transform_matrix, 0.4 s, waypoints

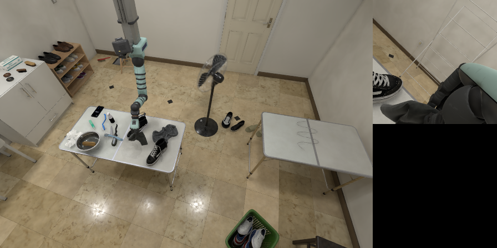R 544 136 228, 21 4 -98, 95 23 21, 4, tips 15 37 125, 21 55 126, 5 55 125, -12 43 56, -28 40 51. Base. Camera 1321 748 1563, -59 -12 -80, -22 98 1
matrix: -0.235 0.950 0.206 0.544 0.972 0.231 0.042 0.136 -0.008 0.211 -0.978 0.228; gripper: 0.004; thumb: 0.015 0.037 0.125; index: 0.021 0.055 0.126; middle: 0.005 0.055 0.125; ring: -0.012 0.043 0.056; little: -0.028 0.040 0.051
base: 0.000 0.000 0.000

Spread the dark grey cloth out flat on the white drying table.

matrix: -0.260 0.944 0.203 0.530 0.966 0.254 0.056 0.143 0.001 0.211 -0.978 0.242; gripper: 0.000; thumb: 0.019 0.072 0.106; index: 0.019 0.035 0.117; middle: 0.005 0.040 0.116; ring: -0.012 0.042 0.056; little: -0.027 0.040 0.051
